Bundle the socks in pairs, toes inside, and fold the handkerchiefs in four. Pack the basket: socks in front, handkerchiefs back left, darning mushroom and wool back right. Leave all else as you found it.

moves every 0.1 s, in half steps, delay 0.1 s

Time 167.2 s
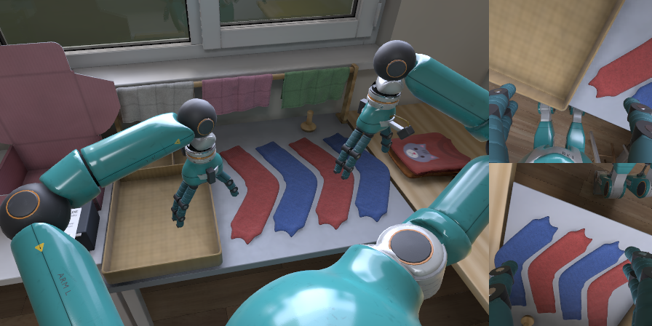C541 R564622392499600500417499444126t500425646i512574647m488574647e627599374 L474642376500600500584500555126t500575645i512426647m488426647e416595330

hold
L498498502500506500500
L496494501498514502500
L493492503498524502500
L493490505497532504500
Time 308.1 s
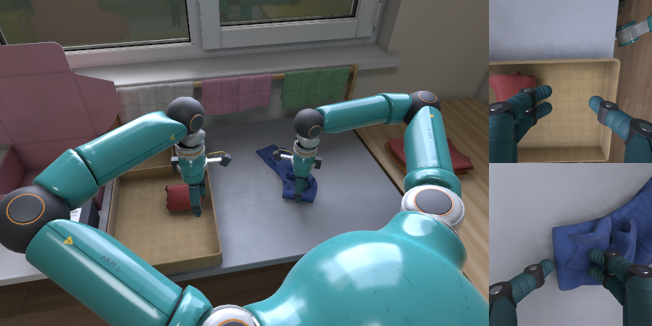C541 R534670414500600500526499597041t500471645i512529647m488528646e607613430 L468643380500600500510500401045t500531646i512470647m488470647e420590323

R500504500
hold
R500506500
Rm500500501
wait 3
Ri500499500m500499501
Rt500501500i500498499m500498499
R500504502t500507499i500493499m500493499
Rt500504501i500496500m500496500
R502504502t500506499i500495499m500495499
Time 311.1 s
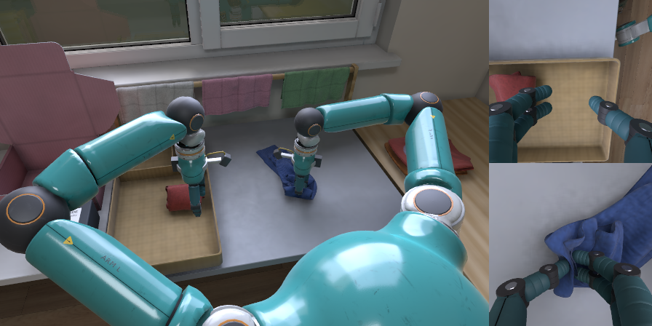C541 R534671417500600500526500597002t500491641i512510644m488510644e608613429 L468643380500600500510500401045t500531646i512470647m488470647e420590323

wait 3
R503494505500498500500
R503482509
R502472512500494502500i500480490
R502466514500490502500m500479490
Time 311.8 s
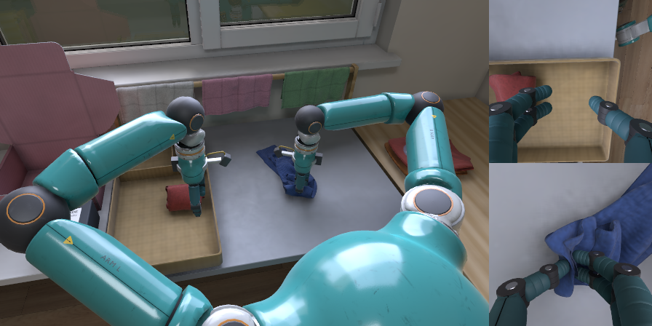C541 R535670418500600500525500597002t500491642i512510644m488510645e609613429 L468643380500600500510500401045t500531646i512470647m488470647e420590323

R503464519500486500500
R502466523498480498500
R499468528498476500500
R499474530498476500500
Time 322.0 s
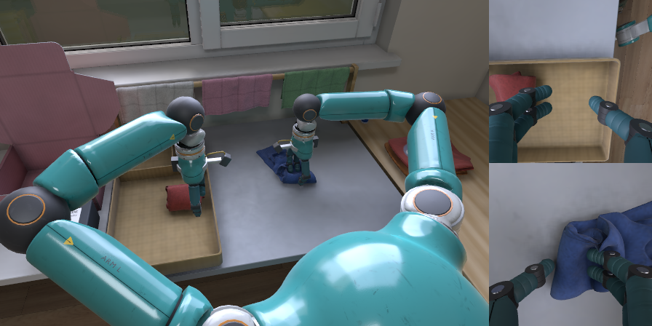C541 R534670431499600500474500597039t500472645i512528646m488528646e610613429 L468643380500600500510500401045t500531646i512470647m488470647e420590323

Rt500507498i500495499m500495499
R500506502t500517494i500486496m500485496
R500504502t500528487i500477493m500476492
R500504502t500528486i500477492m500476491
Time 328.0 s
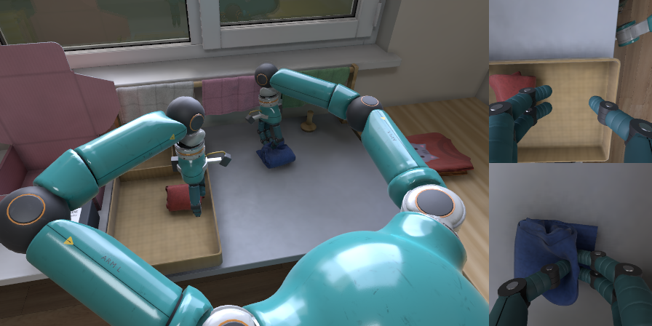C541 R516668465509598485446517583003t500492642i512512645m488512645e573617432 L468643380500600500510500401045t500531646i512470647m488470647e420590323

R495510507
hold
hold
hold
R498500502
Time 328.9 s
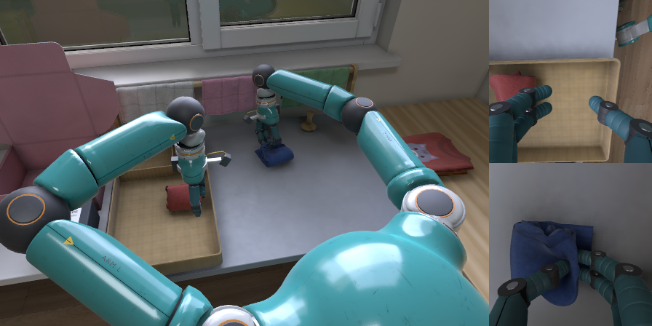C541 R515669466509598485446517582004t500491642i512512645m488512645e570618432 L468643380500600500510500401045t500531646i512470647m488470647e420590323

R498498502t500486504
Rt500485502i500509501m500509501
R500498500t500489501i500504500m500504500
R500496500t500489500i500504500m500504500
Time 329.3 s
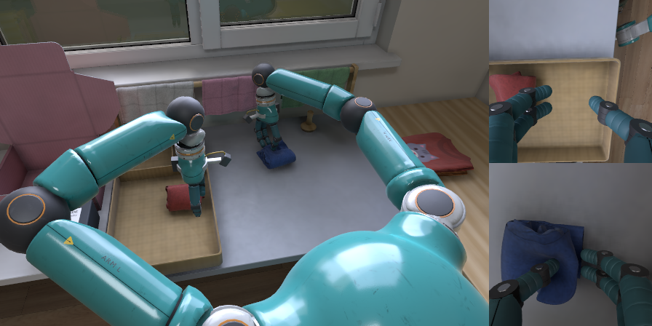C541 R514668467509599485446517583029t500476646i512522647m488521647e570618432 L468643380500600500510500401045t500531646i512470647m488470647e420590323

R500496502
hold
R498498500t500499500
R498486500t500501500
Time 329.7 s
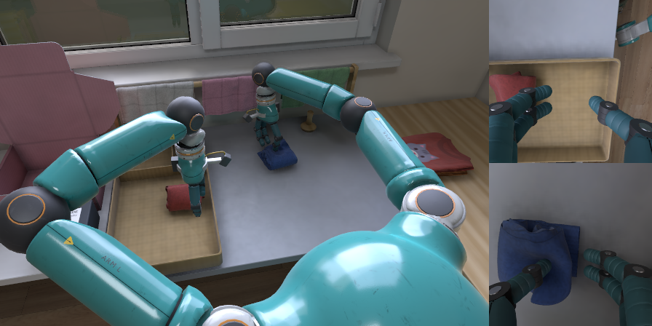C541 R514668467509599485446517582039t500468646i512524647m488524647e569618432 L468643380500600500510500401045t500531646i512470647m488470647e420590323

R500472500t500503500
R500462500t500505500
R500460500t500505500
R500472500t500504500
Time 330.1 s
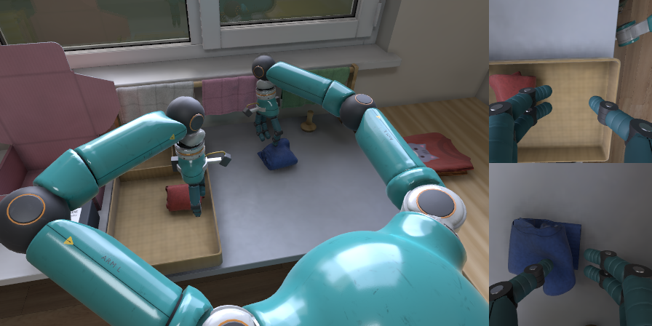C541 R514662467509599486446517582036t500471646i512524647m488524647e569615431 L468643380500600500510500401045t500531646i512470647m488470647e420590323

hold
hold
hold
R503500496t500498500i500502500m500502500
R503498492502502500500t500490500i500511500m500511500e518494501
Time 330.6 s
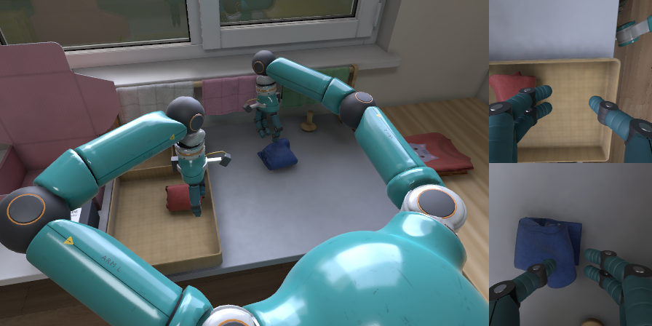C541 R514659467509599486446517582033t500474646i512524647m488524647e568614431 L468643380500600500510500401045t500531646i512470647m488470647e420590323

R504496490506504503500t500482500i500519500m500519500e523490506
R506494491506504503500t500476500i500525500m500525500
R506496489506504503500t500475500i500525500m500525500
R506496489506504503500i500517499
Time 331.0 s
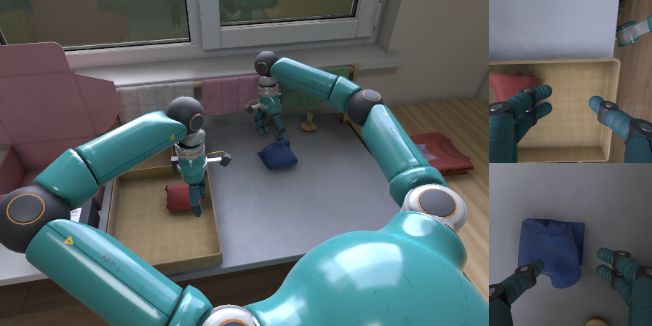C541 R515658465507599489448513584073t500454646i512544647m488544647e573613431 L468643380500600500510500401045t500531646i512470647m488470647e420590323

R508494489506504503500t500491499
R508494489506504503500
R506496489506502503500
R506496489505502505500
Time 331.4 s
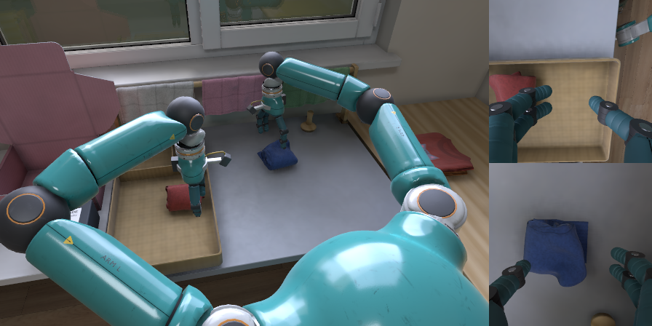C541 R517657462505600493450508586098t500442645i512557647m488557647e579612432 L468643380500600500510500401045t500531646i512470647m488470647e420590323

R506494489505504505500
R506494489504504503500
R506494489504504503500
R506496489506504503500
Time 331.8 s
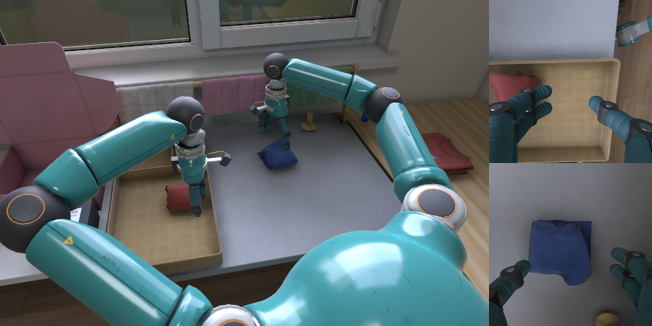C541 R518656460502600497452504588098t500442645i512557646m488557647e584611432 L468643380500600500510500401045t500531646i512470647m488470647e420590323

R506496491506504503500
R503496494
R502498498
R500500498500500500500
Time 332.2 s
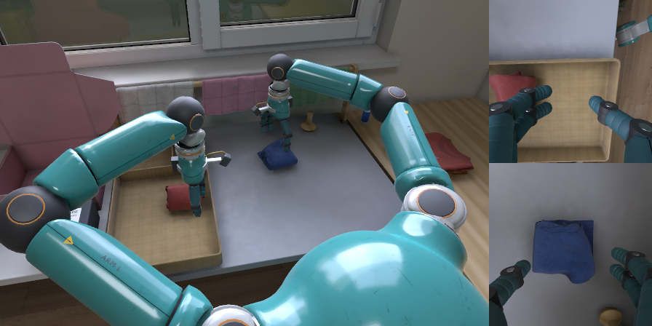C541 R519655458500600500454500589098t500442645i512557646m488557647e588611432 L468643380500600500510500401045t500531646i512470647m488470647e420590323

hold
R500500500
Rt500497500i500503500m500503499
R500504500500502500500t500488500i500512500m500512499
R500510498t500491501i500513500m500513500
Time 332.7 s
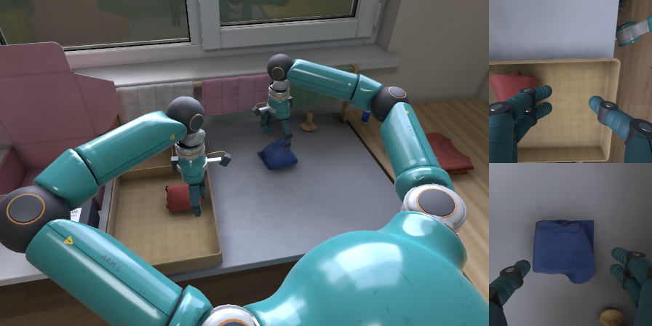C541 R519655458500600500454500589101t500440645i512558647m488558647e588611432 L468643380500600500510500401045t500531646i512470647m488470647e420590323

R502512498500504500500t500491500
R502512498500504500500i500503500
R501512496500504500500
R501512496
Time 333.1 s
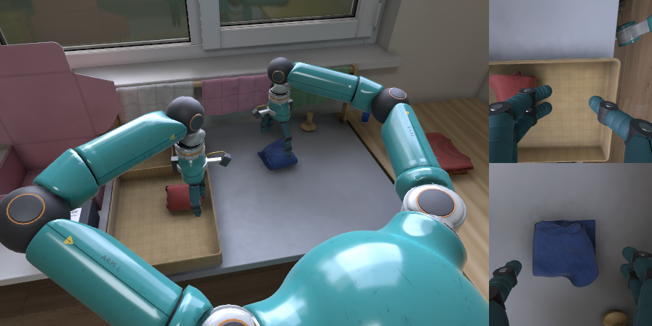C541 R519658458501600500457500590124t500430645i512570646m488571647e589612432 L468643380500600500510500401045t500531646i512470647m488470647e420590323

R502510498500502500500
R502510498500504500500
R500510498500504500500
R500512498500504500500
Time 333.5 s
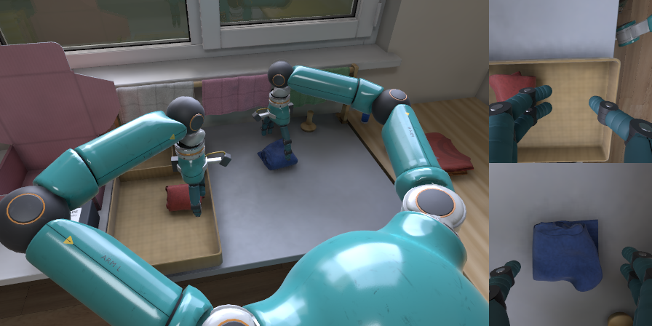C541 R520660457501600500459500591124t500429645i512570647m488570647e589613432 L468643380500600500510500401045t500531646i512470647m488470647e420590323

R500512498
R502512498
R500512500
R500510500500502500500
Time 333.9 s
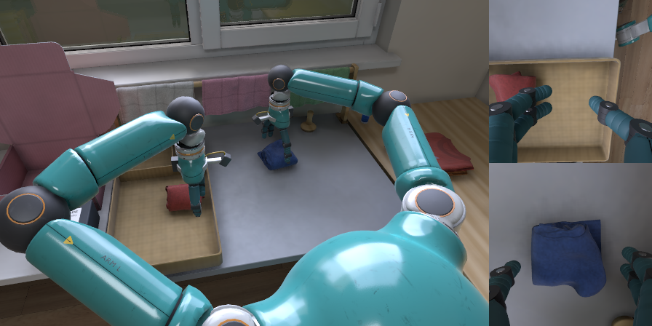C541 R520663457501600500460500592124t500429645i512570647m488570647e590614433 L468643380500600500510500401045t500531646i512470647m488470647e420590323

R500510498
R500512498e506494499
R500512500e502496498
R500510500500502500500
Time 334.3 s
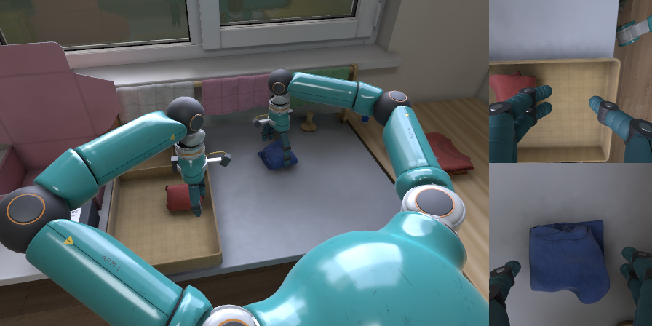C541 R520665457501600500461500592124t500429645i512570647m488570647e590614433 L468643380500600500510500401045t500531646i512470647m488470647e420590323

R500512500
R500512500
R500510498
R500512498
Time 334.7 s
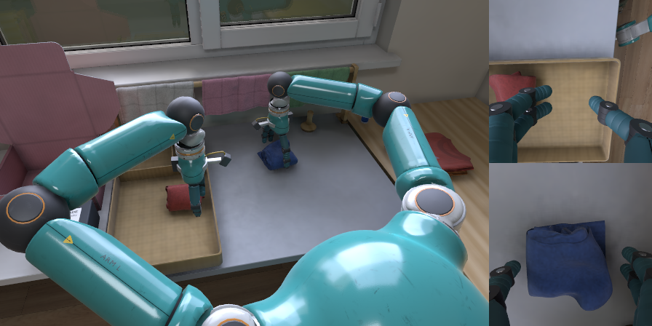C541 R520668457501600500462500593124t500429645i512570647m488570647e590615433 L468643380500600500510500401045t500531646i512470647m488470647e420590323

R502512500500502500500
R500512500
R500510500
R500510498
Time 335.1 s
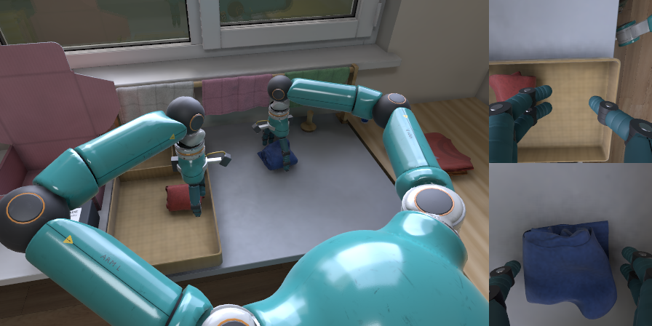C541 R520670457501600500463500593124t500429645i512570647m488570647e591616433 L468643380500600500510500401045t500531646i512470647m488470647e420590323

R500512498
R500512500500502500500
R500512500
R500508500
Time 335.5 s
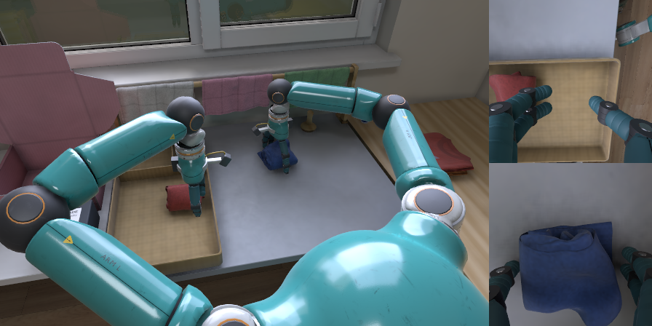C541 R520673456501600500464500593124t500429645i512570647m488570647e591617433 L468643380500600500510500401045t500531646i512470647m488470647e420590323

R500504500
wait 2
Rt500503501i500498501m500499501
Rt500509503i500494502m500495502
Rt500514504i500489503m500490503
Rt500515503i500488503m500489503
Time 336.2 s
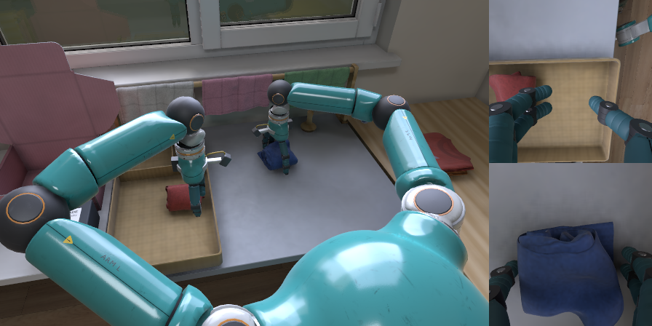C541 R520673456501600500464500593123t500430646i512569647m488570647e591618433 L468643380500600500510500401045t500531646i512470647m488470647e420590323

Rt500513502
Rt500510501m500494501
Rt500508501i500495501
Rt500507500i500494500m500495500
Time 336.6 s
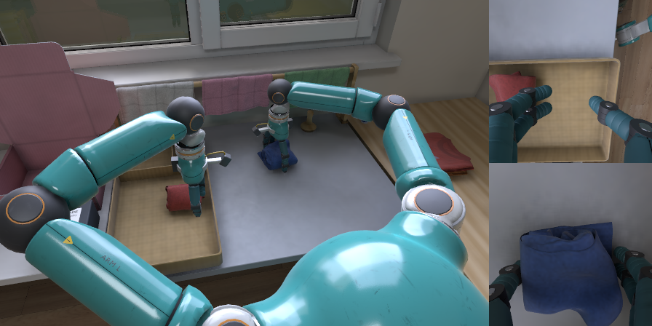C541 R520672456501600500464500593104t500440648i512561649m488562650e591617433 L468643380500600500510500401045t500531646i512470647m488470647e420590323

Rt500508500i500494500m500495500
Rt500508500i500493500m500494500
Rt500508500i500493500m500494500
Rt500508500i500493500m500494500
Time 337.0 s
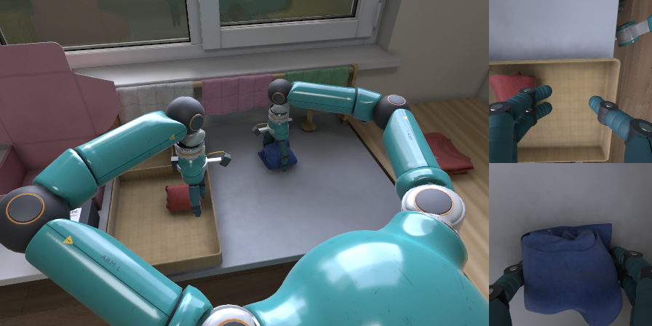C541 R520672456500600500464500593096t500445648i512557649m488558649e591617433 L468643380500600500510500401045t500531646i512470647m488470647e420590323

Rt500508499i500493499m500494499
Rt500508499i500493499m500493499
Rt500508499i500493499m500493499
Rt500508499i500493500m500492499
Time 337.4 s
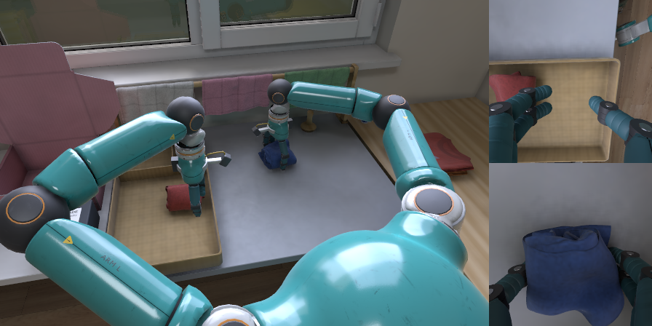C541 R520672456500600500464500593084t500451647i512551648m488553648e591617433 L468643380500600500510500401045t500531646i512470647m488470647e420590323

Rt500509499i500492500m500492499
Rt500509498i500491499m500491499
Rt500508498i500490499m500492499
Rt500511498i500486499m500489499
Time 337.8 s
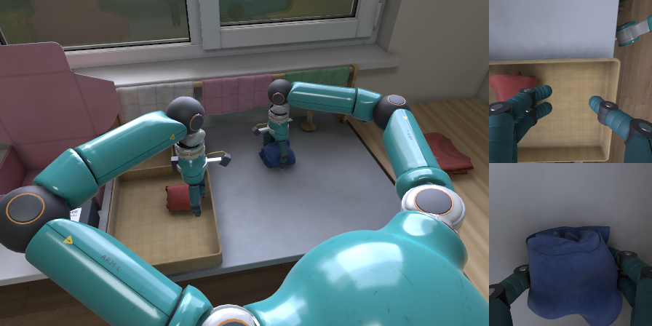C541 R520673456500600500464500593069t500460646i512547647m488545647e591617433 L468643380500600500510500401045t500531646i512470647m488470647e420590323

Rt500508499
Rt500504500i500492500m500494500
Rt500496501i500498500m500501500
Rt500490501i500504500m500505500
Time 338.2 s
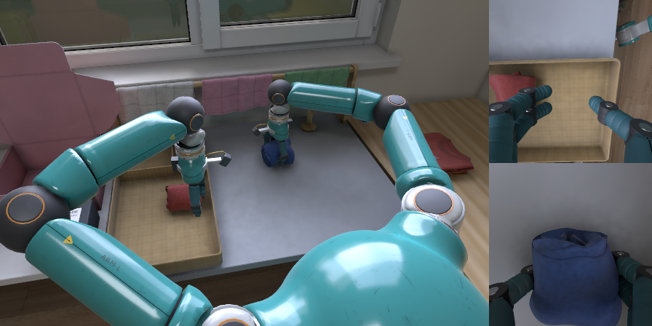C541 R520673456500600501464500593051t500468644i512537646m488536646e591617433 L468643380500600500510500401045t500531646i512470647m488470647e420590323

Rt500489501i500505500m500506500
Rt500491501i500506501m500506501
Rt500493501
Rt500495500i500505501m500504500
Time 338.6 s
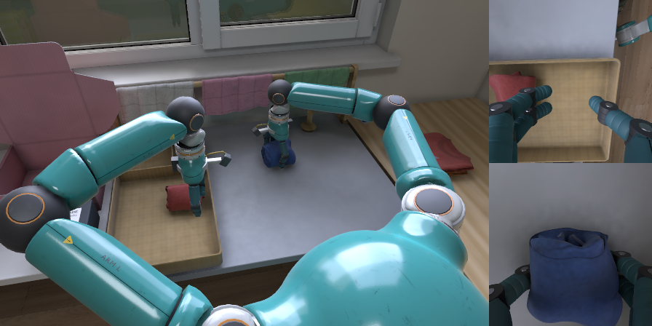C541 R520673456500600500464500593064t500459645i512539646m488540646e591617433 L468643380500600500510500401045t500531646i512470647m488470647e420590323

Rt500498500
Rt500501500i500499500m500499500
Rt500508500i500495500m500493500
Rt500513498i500491499m500489499
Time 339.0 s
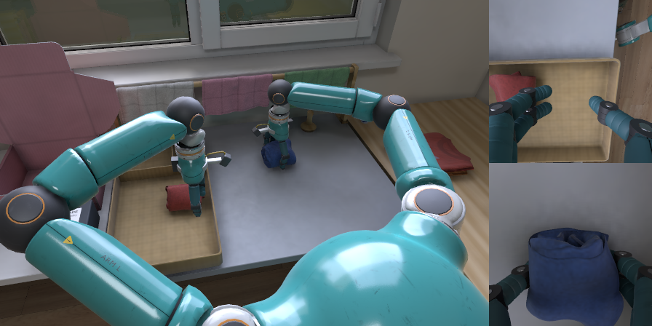C541 R520673456500600500464500593071t500454646i512540646m488543647e591617433 L468643380500600500510500401045t500531646i512470647m488470647e420590323

Rt500515498i500489499m500488499
Rt500513498i500488499m500489499
Rt500510499i500489499m500490499
Rt500505500i500492500
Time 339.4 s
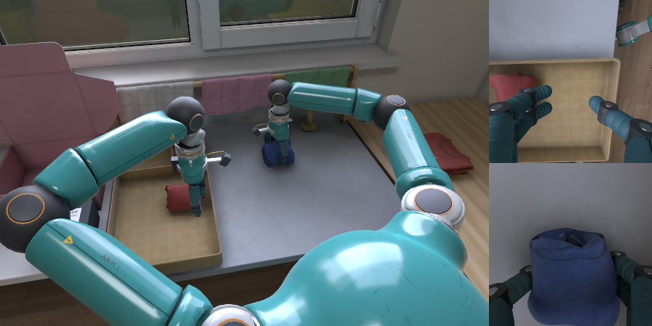C541 R520673456500600500464500593047t500468644i512532645m488532646e591618433 L468643380500600500510500401045t500531646i512470647m488470647e420590323

Ri500496500m500496500
Rt500498501i500501501m500501501
Rt500495501i500505501m500505501
Rt500494501i500506501m500506501
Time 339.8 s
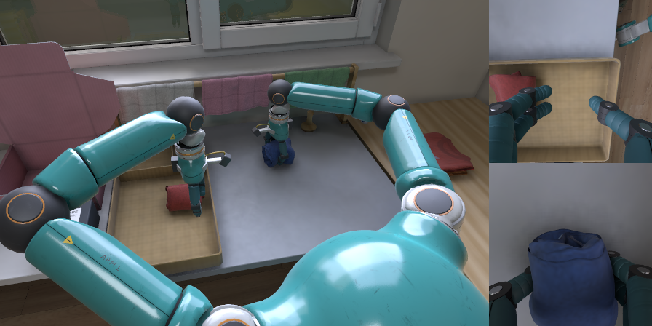C541 R520673456500600500464500593038t500472644i512527645m488527646e591618433 L468643380500600500510500401045t500531646i512470647m488470647e420590323

Rt500494501i500507501m500506501
Rt500495501i500506501m500505501
Rt500502500i500499500m500499500
Rt500508499i500494500m500494499
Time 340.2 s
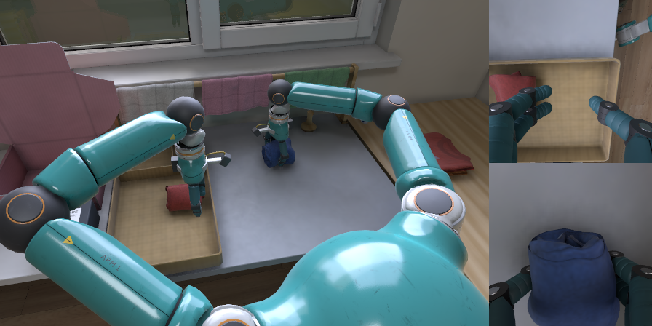C541 R520673456500600500464500593048t500467645i512531646m488532646e591617433 L468643380500600500510500401045t500531646i512470647m488470647e420590323

Rt500514497i500490498m500490498
Rt500513497i500489498m500490498
Rt500511498i500490499m500491499
Ri500492499m500492499
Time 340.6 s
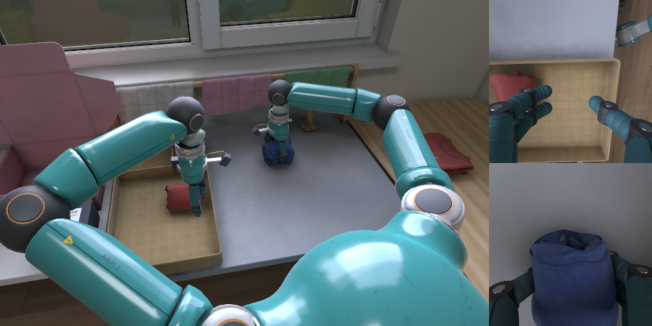C541 R520673456501600500464500593028t500478643i512523644m488524645e591618433 L468643380500600500510500401045t500531646i512470647m488470647e420590323

Rt500503500i500496500m500495500
Rt500501501i500498501
Rt500499501m500499501
Rt500499501i500500501m500500501
Rt500499501
Rt500499501
Rt500499501i500501501
hold
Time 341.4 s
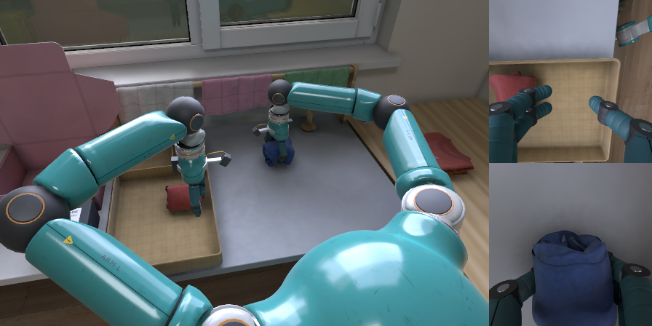C541 R520673456501600500464500593024t500480645i512519646m488521646e591618433 L468643380500600500510500401045t500531646i512470647m488470647e420590323

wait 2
R498486498t500499501 L490498498500498500500
R499464496 L481496495500496500500
R495444493 L473494491500494500500
R495434491 L469494491500494500500
